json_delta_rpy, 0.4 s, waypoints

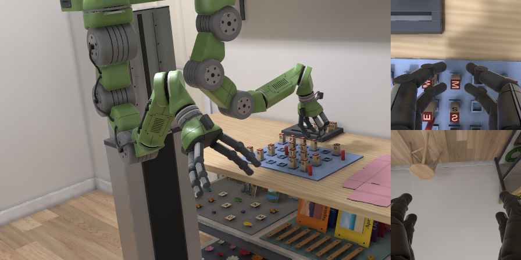R 566 -239 1083, 71 0 -71, 0 100 0, 126, tips 18 -74 147, 18 74 147, -18 74 147, -18 -74 147. L 110 615 872, -2 29 -96, 100 4 0, 28, tips 18 22 147, 18 -22 147, -18 -22 147, -18 22 147. Base. Camera 1406 -957 1518, -76 58 -28, 63 77 -10

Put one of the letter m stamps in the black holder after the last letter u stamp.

{"right": {"position": {"x": 0.0, "y": -0.1, "z": -0.1}, "rotation": {"roll": 0.2, "pitch": 0.0, "yaw": 0.0}}, "left": {"position": {"x": -0.1, "y": 1.6, "z": -14.7}, "rotation": {"roll": 0.0, "pitch": 0.1, "yaw": -0.5}, "grip": 0.12, "thumb": {"thumb_x": 0.0, "thumb_y": -7.4, "thumb_z": 0.0}, "index": {"index_x": 0.0, "index_y": 5.9, "index_z": 0.0}, "middle": {"middle_x": 0.0, "middle_y": 5.0, "middle_z": 0.0}, "ring": {"ring_x": 0.0, "ring_y": -5.0, "ring_z": 0.0}}}
